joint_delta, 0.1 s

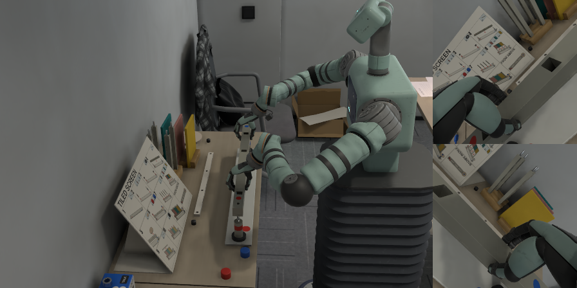R joints 28 60 -39 121 56 -85 83, 448 -255 144, 0 0 -100, 100 -1 0, 28, tips 13 18 104, 19 58 105, 4 59 105. L joints 55 45 -68 117 58 -99 112, 450 104 144, 1 0 -100, -100 1 -1, 28, tips 13 -18 104, 18 -59 105, 3 -59 105. Torso joints 331. Base. Camera 348 1562 1146, 10 -86 -49, -99 -10 -4

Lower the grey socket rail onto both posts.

R499499499500498501498485t503532487i498479493m499489496 L499499500499498501500485t503468487i499521492m501512496 B500500500
